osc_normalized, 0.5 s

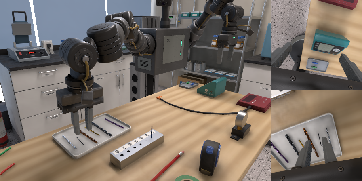R 410 -802 907, -8 0 -100, -7 -100 0, 25. L 482 -65 1017, 0 0 -100, 0 -100 0, 110. Camera 850 -1013 1192, -68 65 -35, 69 73 1

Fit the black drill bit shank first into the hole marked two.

[-0.054, -0.036, -0.206, 0.021, 0.134, 0.000, 0.66, 0.000, 0.000, 0.000, 0.000, 0.000, 0.000, -1.00]
